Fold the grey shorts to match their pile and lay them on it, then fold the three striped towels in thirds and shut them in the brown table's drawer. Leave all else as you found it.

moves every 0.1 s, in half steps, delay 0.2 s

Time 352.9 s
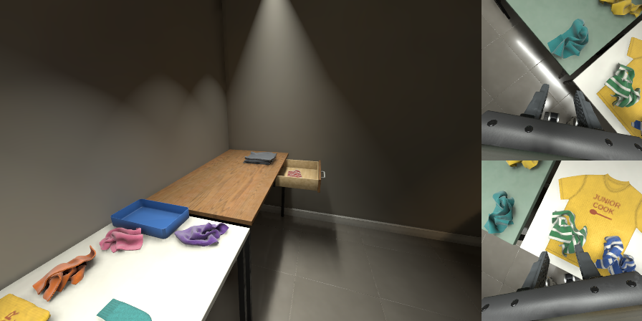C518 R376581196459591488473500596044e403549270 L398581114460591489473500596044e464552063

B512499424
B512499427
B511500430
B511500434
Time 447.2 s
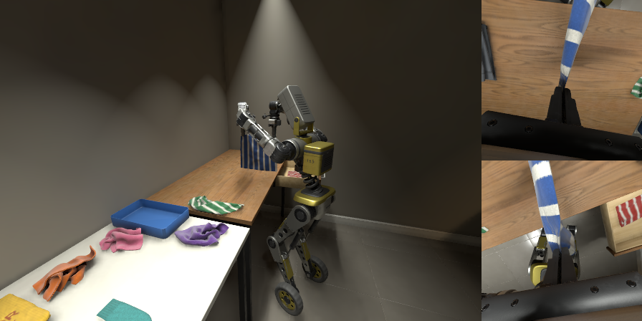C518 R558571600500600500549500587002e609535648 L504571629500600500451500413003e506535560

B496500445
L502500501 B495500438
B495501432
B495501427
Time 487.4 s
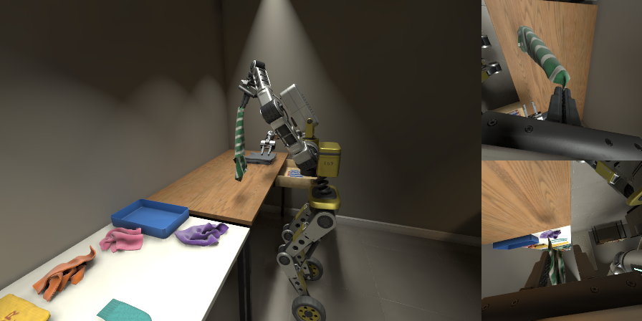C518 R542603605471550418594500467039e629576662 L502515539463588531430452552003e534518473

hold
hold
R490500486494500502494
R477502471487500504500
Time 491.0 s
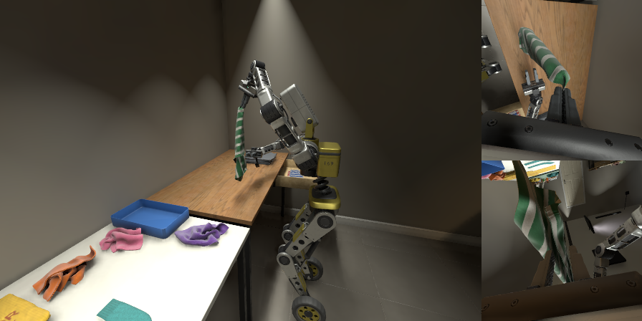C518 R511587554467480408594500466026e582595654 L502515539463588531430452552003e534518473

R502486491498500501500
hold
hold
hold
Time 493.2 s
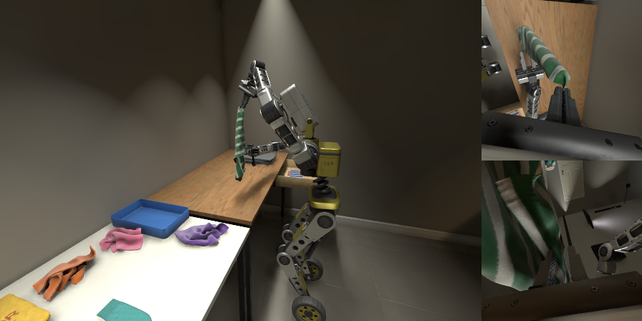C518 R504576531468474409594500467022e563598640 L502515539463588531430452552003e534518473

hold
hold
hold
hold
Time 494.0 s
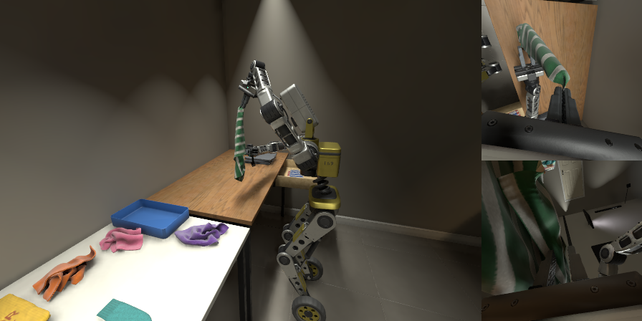C518 R503576529468474409594500467022e561599638 L502515539463588531430452552003e534518473

hold
hold
hold
hold
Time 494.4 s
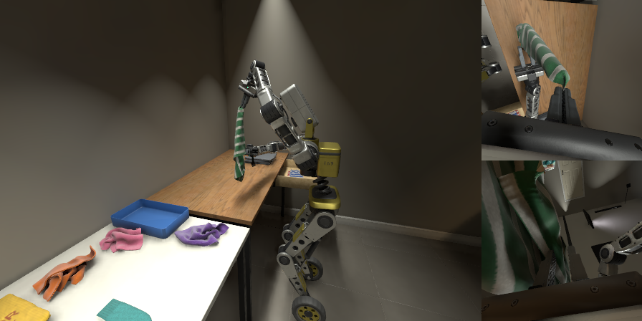C518 R503576529468474409594500467022e561599638 L502515539463588531430452552003e534518473

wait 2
R498500494
R497500490500502500500
R494498485500504500500
R495498481498504501500
R495498481498504501500
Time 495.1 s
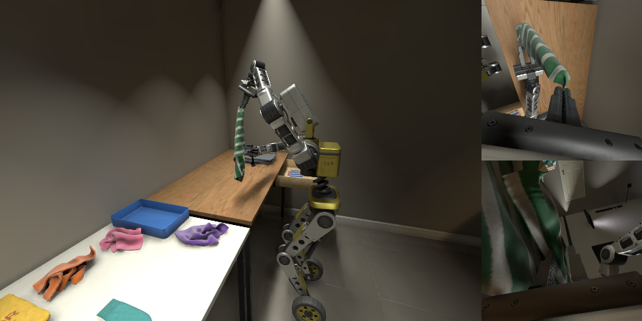C518 R503576527467475409594500466022e561599637 L502515539463588531430452552003e534518473

R493498481500504500500
R494498485500504500500
R497498488500504500500
R498498494
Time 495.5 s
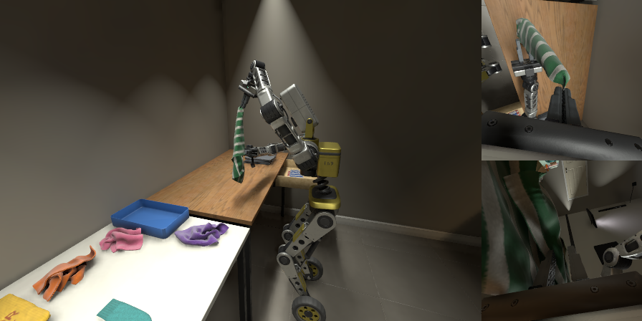C518 R501575523464474410593500463022e558602632 L502515539463588531430452552003e534518473

hold
R500500500
hold
hold
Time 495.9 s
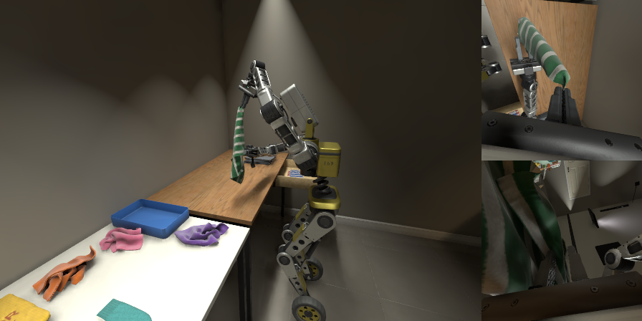C518 R501575522463474411592500462022e558603632 L502515539463588531430452552003e534518473

hold
hold
hold
hold
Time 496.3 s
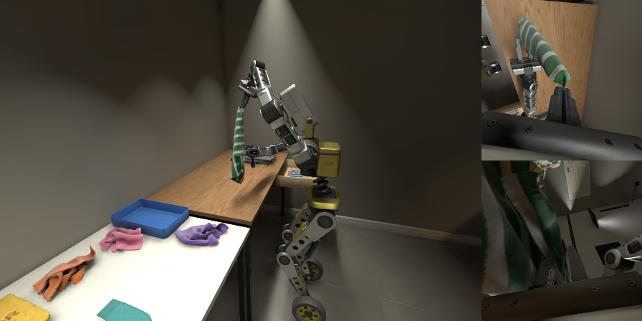C518 R501575522463474411592500462022e558603632 L502515539463588531430452552003e534518473

hold
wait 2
R500500500500500500490
R500500500500500500490
R500500500500500500490
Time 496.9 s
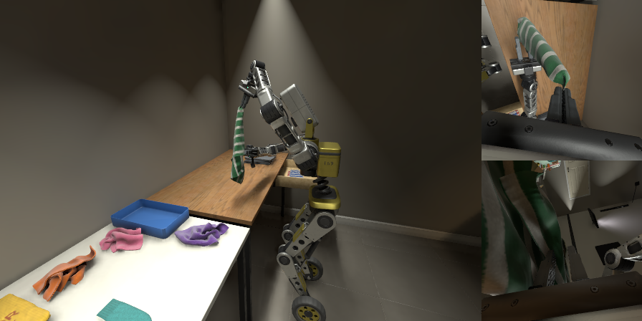C518 R501575522463474411592500462022e558603632 L502515539463588531430452552003e534518473

R500500500500500500494
R500500500500500500494
hold
hold
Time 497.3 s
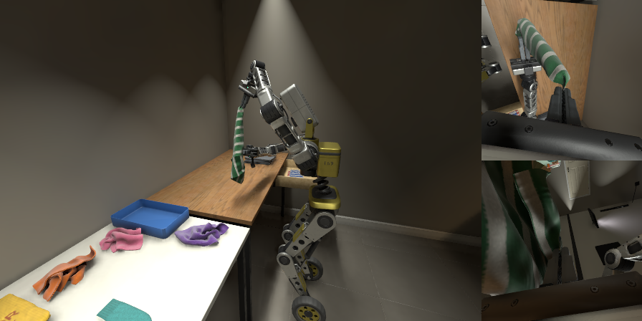C518 R501575522463474411592500462003e558603632 L502515539463588531430452552003e534518473

hold
hold
hold
hold
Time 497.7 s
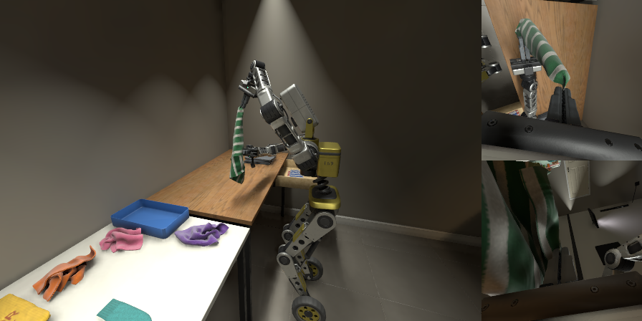C518 R501575522463474411592500462002e558603632 L502515539463588531430452552003e534518473

hold
hold
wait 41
R507500509502500499500
R516500519504500499500
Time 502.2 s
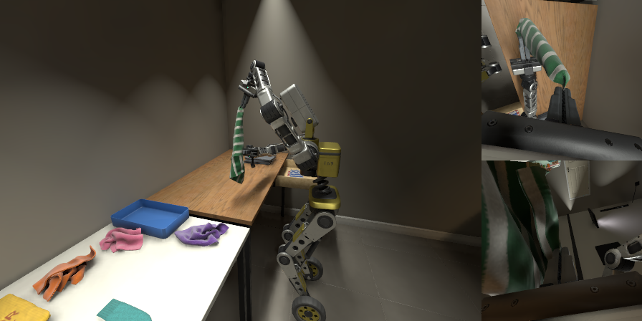C518 R501575522463474411592500462002e558603632 L502515539463588531430452552003e534518473

R525500530505498496500
R532500539507498496500
R531500543510498497500
R529498544510498497500
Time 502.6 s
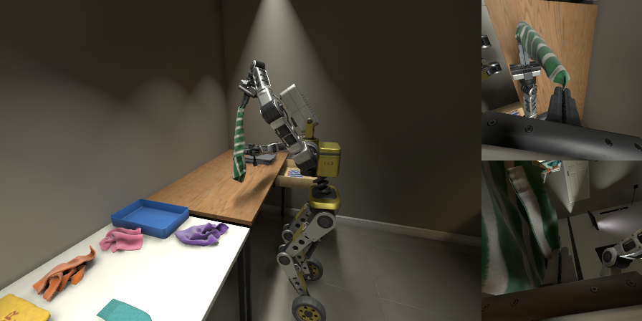C518 R505575527463477410593500462002e560600636 L502515539463588531430452552003e534518473

R527496544509498495500
R525496545513498494500
R523496546515498496500
R523494546515498496500
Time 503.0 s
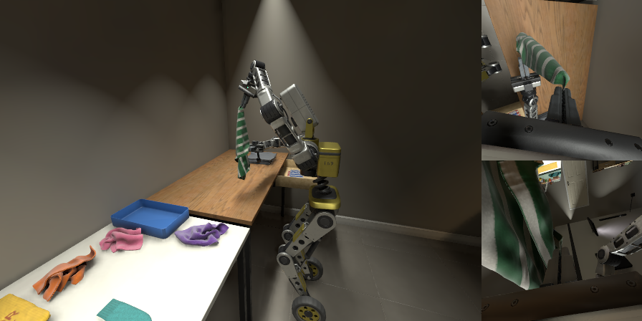C518 R511574537464485408593500463002e568591647 L502515539463588531430452552003e534518473

R523492546515496494500e547416528
R522488548515496494500e552414523
R520486549515498496500e555424518
R519486547513498496500e553436512
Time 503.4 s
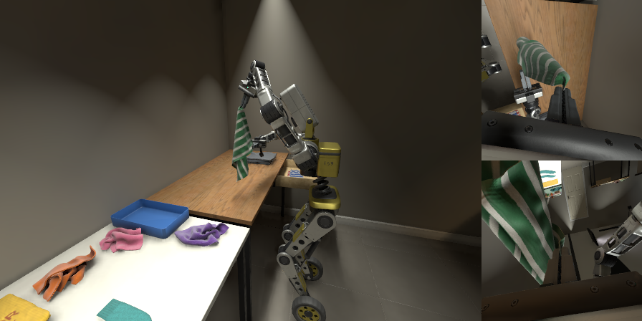C518 R517572548465499406594500465002e581569656 L502515539463588531430452552003e534518473

R515488537511498495500
R509492526509498495500
R506496513
R501498504
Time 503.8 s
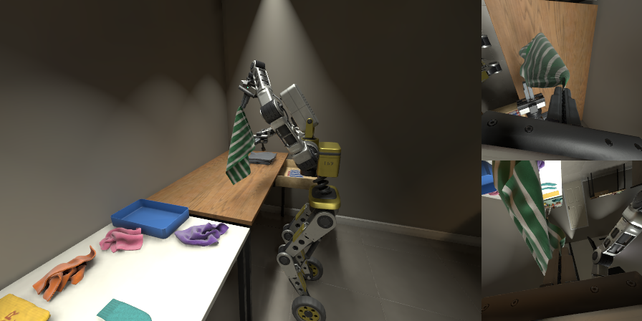C518 R520570556466507406594500466002e590560658 L503515539463588531430452552003e534518473

hold
hold
hold
hold
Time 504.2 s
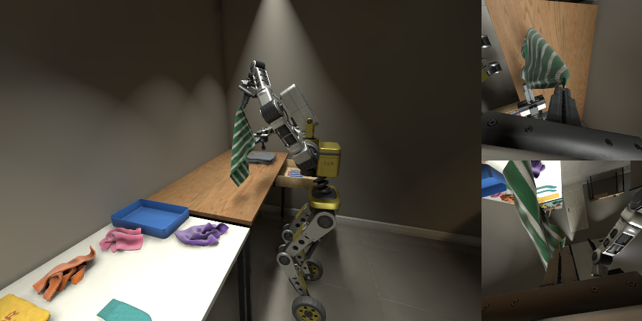C518 R521570557467509406594500467002e591558658 L502515539463588531430452552003e534518473

hold
hold
hold
hold
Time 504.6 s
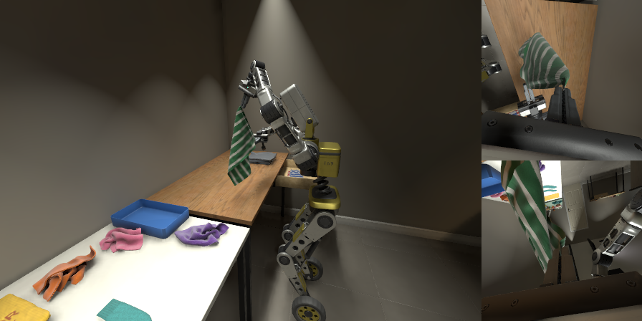C518 R521570557467509406594500467002e591558658 L502515539463588531430452552003e534518473

hold
hold
hold
hold
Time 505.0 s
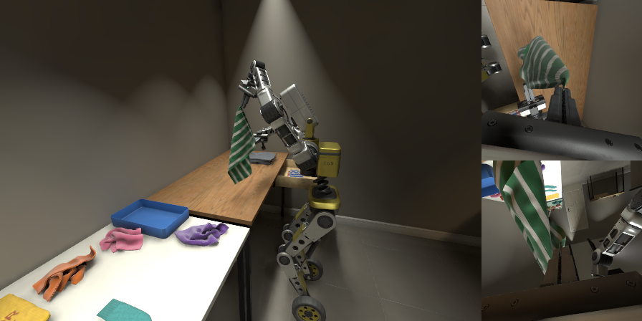C518 R521570557467509406594500467002e591558658 L502515539463588531430452552003e534518473

hold
hold
hold
hold
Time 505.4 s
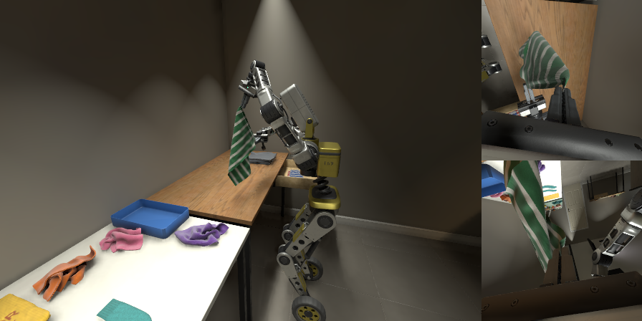C518 R521570557467509406594500467002e591558658 L502515539463588531430452552003e534518473

hold
hold
hold
hold
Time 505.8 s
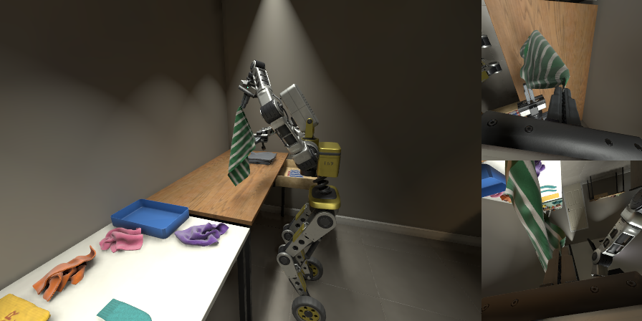C518 R521570557467509406594500467002e591558658 L502515539463588531430452552003e534518473

hold
hold
hold
hold
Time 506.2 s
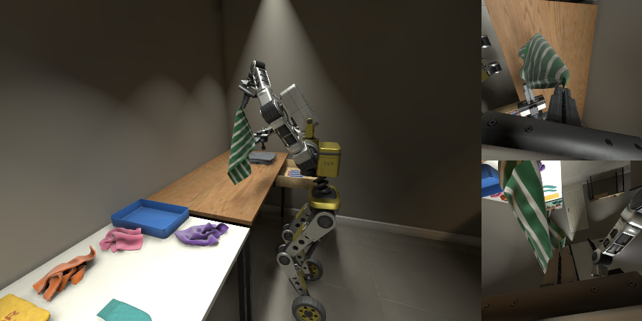C518 R521570557467509406594500467002e591558658 L502515539463588531430452552003e534518473

hold
hold
hold
hold
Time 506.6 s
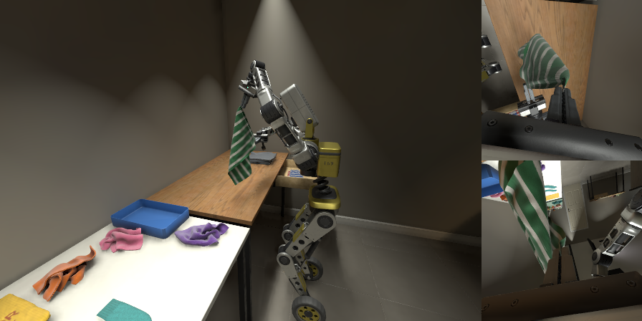C518 R521570557467509406594500467002e591558658 L502515539463588531430452552003e534518473

hold
hold
hold
hold
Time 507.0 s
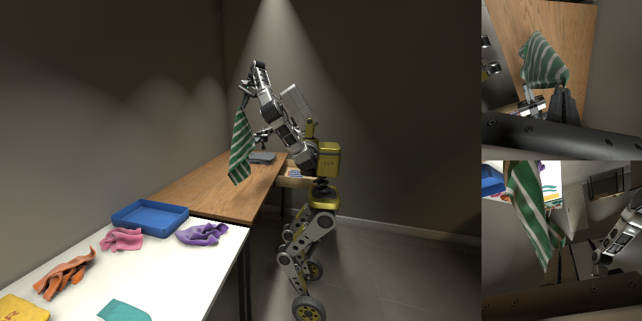C518 R521570557467509406594500467002e591558658 L502515539463588531430452552003e534518473

hold
hold
R500492500e502490499 L500490500e506488498
R500476500e502476499 L500476500e506474498
R502462499e502464499 L502460499e502462501
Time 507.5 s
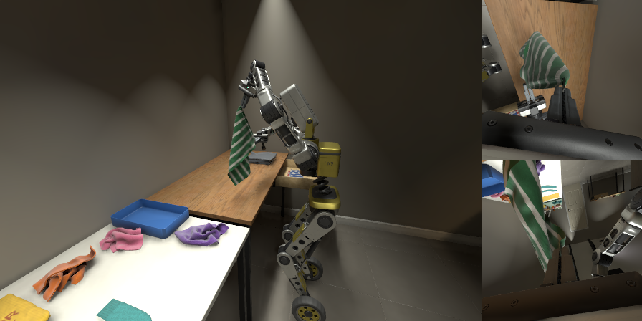C518 R521569557467509406594500467002e591557658 L502515539463588531430452552003e534517473

R500452500e502456499 L502450499e502456506
R501450502e504452499 L500450500e502454506
R501454502e502454499 L500454500e503456503
R500460500e500460500 L500460500e500460500
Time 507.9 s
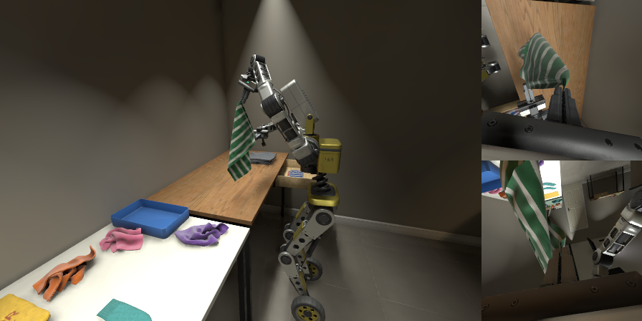C518 R521562557467509406594500467002e592550658 L503507539463588531430452552003e535510473

R500462500e500462500 L500462500e499460498
R500462500e500460500 L500460500e499460498
R500462500e500462500 L500460500e499460498
R500470500e499466502 L500470500e496464493
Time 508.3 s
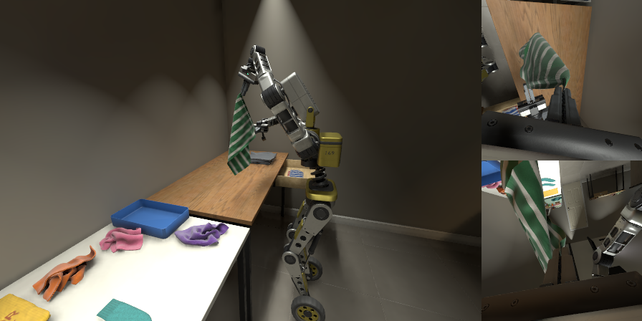C518 R521552557467509406594500467002e592541657 L502498539463588531430452552003e535501474

R500486500e499480502 L500486500e495478491
hold
hold
hold
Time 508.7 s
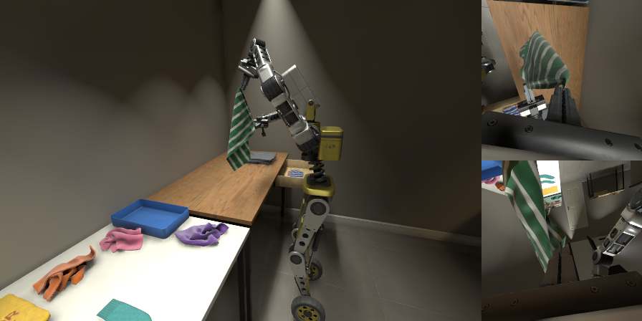C518 R521546557467509406594500467002e591534658 L503491539463588531430452552003e534494472

hold
hold
hold
hold
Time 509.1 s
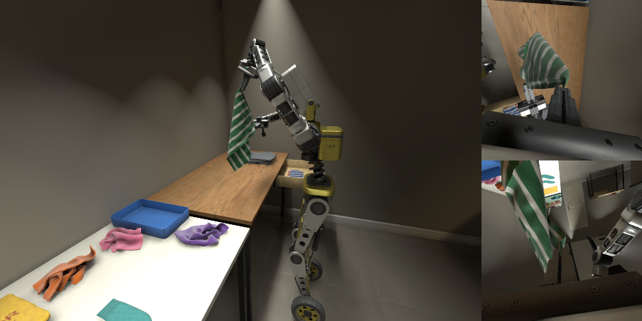C518 R521546557467509406594500467002e591534658 L503491539463588531430452552003e534494472

R501500502 L498500501
R498500509504502501500 L496504499502494499500
R496500516511504501500 L491508498506486498500
R494502524515504502500 L489514499512478499500
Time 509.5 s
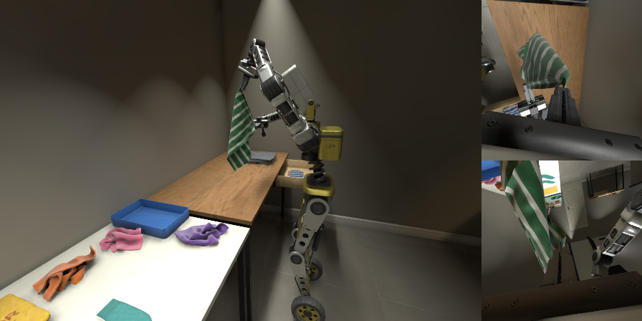C518 R521546558466510406594500466002e592533658 L502492540463588531429452551003e534494472

R492504531519506501500 L485520500514472498500
R491502536521506500500 L483522498515468496500
R491502534521506502500 L483522498515468496500
R491502534521506502500 L484522500516468498500
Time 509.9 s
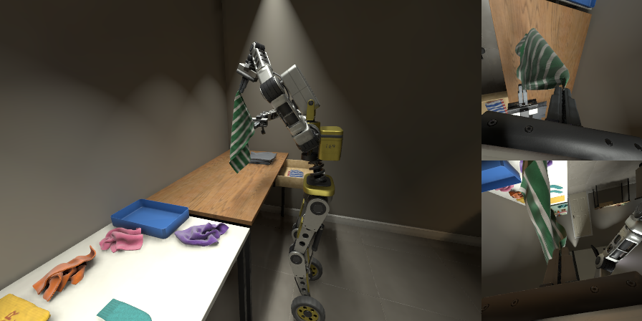C518 R519547564462522410593506463002e597526657 L499496539459585531419450531003e533496468

R491502534523506502500 L484522500514468498500
R492502531523506502500 L485522500513468496500
R490500532521506502500e516478491 L486524502515468496500
R490500532521506502500e513488496 L486526502517468495500
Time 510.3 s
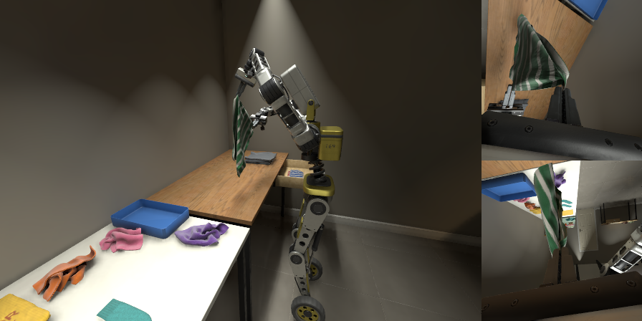C518 R517547571458534416591513460002e601521655 L496500539454583530414449508003e533497466

R490500532521506502500e511488495 L486526502517468493500
R490498532521506500500e511486495 L486526502515468494500
R488498530521506500500e507488494 L487526504515468494500
R488498530521506502500e505490495 L487526504515470496500
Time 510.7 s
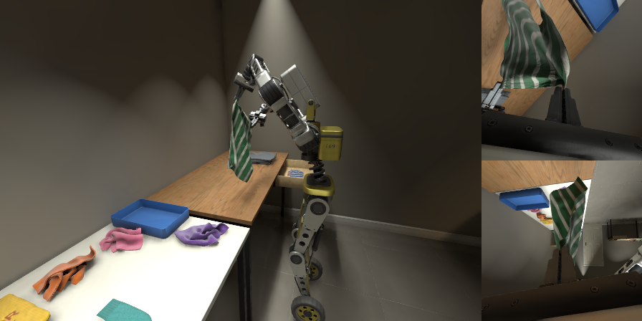C518 R515547579454548425589521459002e604516653 L492507540450582528414455477003e532498463

R490496530521506502500e505490496 L484526502515470496500
R490496530521506502500e503490495 L486526502517468493500
R487496528521506502500e501492496 L487528504517468493500
R487496528521506502500e499494496 L487528506517470493500
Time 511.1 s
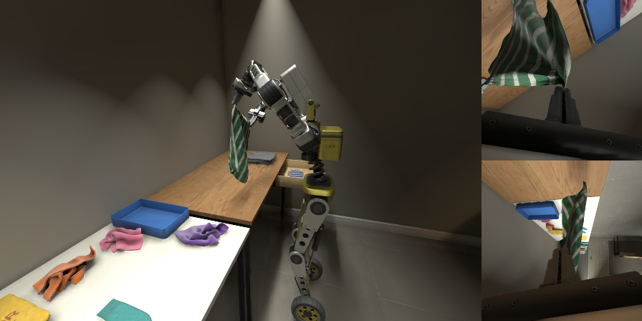C518 R513546586450559436586529459002e605514652 L489512541447581525421463452003e531499463

R487496528521506502500e499494496 L487530506517470493500
R489496528519506503500e496494495 L487530506517470493500e501500502
R489496528519506503500e495494495 L489530505517470493500
R487494528521506502500e493494496 L489528507517468493500
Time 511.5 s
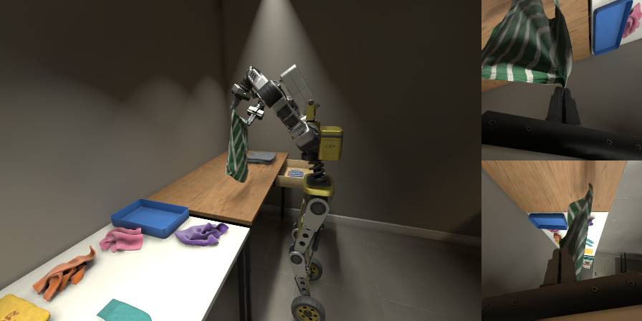C518 R510546591447566447584536460002e605513651 L487518542445580523431473433003e530500463

R487494527521506502500e490496494 L488530508517468493500
R486494525521506500500e488496495 L488532508518470491500
R486494525521508500500e486496495 L489530507519472493500
R486494525521506502500e486496495 L489530507519470493500
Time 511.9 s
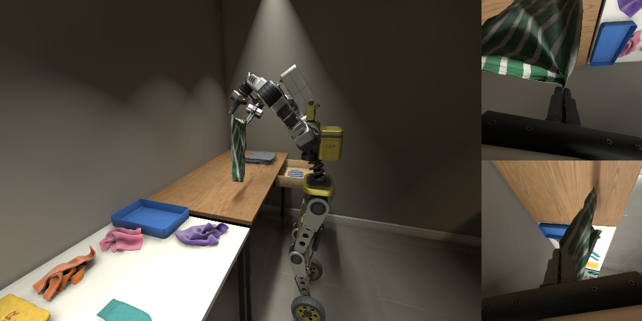C518 R508544597444573461582544463002e604512650 L484525543445581521448486416002e530500464

R486494525521506502500e488496495 L490532509519470493500
R486492523521506502500e489490491 L491532511518472491500
R486492523521506502500 L491532511518472491500
R486492523521506502500 L489532511519470493500
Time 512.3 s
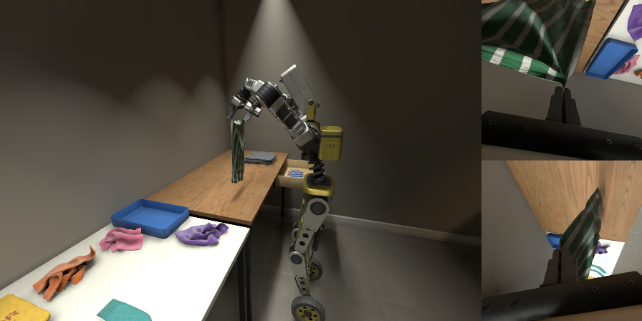C518 R505543603441577476580550466002e601511649 L482532545445581520468501405002e528501465

R485492521519506503500 L491532511519470493500
R488492518517506502500 L492526510515478494500
R491496513513504501500 L496518507511484495500
R495498505 L499510504
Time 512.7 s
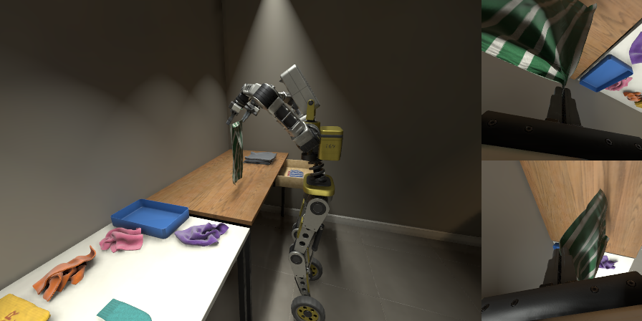C518 R501541607439579490578556471002e599508646 L480539548446582519489516402002e526502467

hold
L500500500
hold
hold
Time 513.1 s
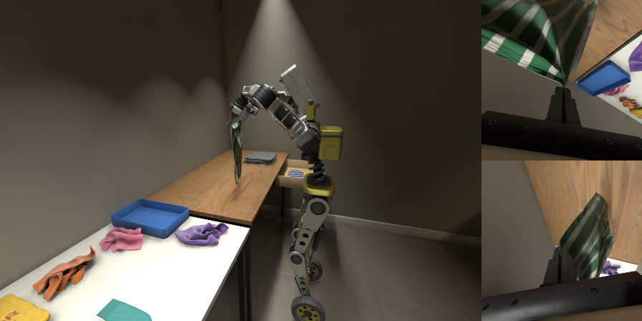C518 R501541609439579494577557472002e598506645 L479541549446582519494519402002e525503468

hold
hold
hold
hold
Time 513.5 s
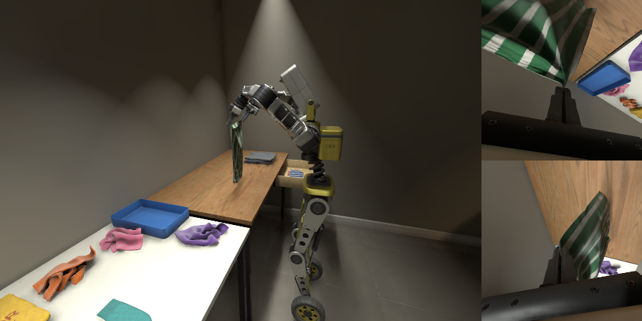C518 R501541609439579494577557472002e598506645 L479541549446582519494519402002e525503468

hold
hold
hold
hold
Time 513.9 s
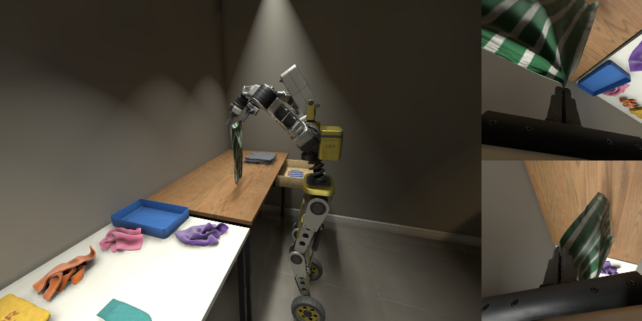C518 R501541609439579494577557472002e598506645 L479541548446582519494519402002e525503468

hold
hold
L500500500500498500500
hold
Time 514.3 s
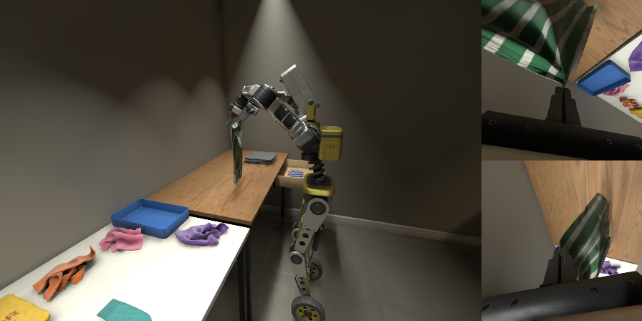C518 R501541609439579494577557472002e598506645 L479541548446582519494519402002e525503468

hold
hold
hold
hold
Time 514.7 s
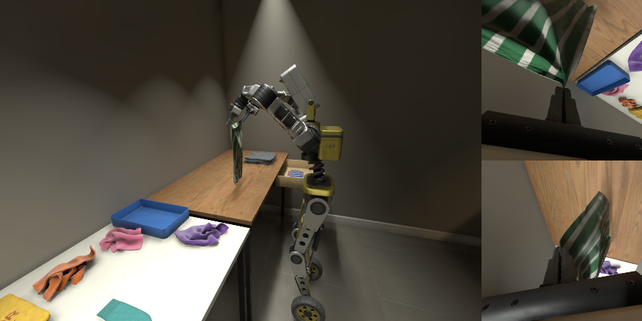C518 R501541609439579494577557472002e598506645 L479541548446582519495519402002e525502468

hold
hold
hold
hold
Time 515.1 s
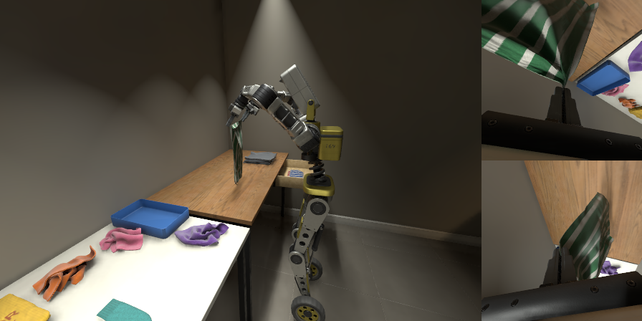C518 R501541609439579494577557472002e598506645 L479541548446582519495519402002e525502468

hold
hold
R483500507501500504500 L483500505501500504500
R464500512504500507500 L464500512504500507500
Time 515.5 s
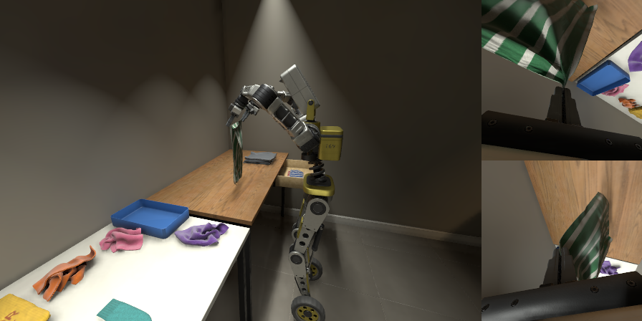C518 R501541609439579494577557472002e598506645 L479541548446582519495519402002e525502468

R445502519505500509500 L445504519505500509500
R432502523504500513500 L432508523506500513500
R426502525504500515500 L426510525504500515500
R428502524504500515500 L426510525504500515500e485514529
